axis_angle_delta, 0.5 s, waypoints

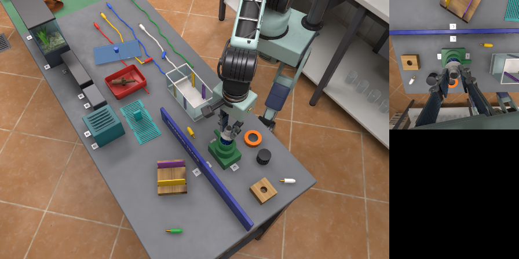R 589 131 165, -2 0 -100, -13 -99 0, 26. Base. Camera 1028 313 963, -41 -29 -86, -56 83 -1

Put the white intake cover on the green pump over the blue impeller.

position: 0.6 -0.1 -1.4; rotation: -0.22 -0.92 0.33 0.1; gripper: 1.4
base: 0.0 0.0 0.0
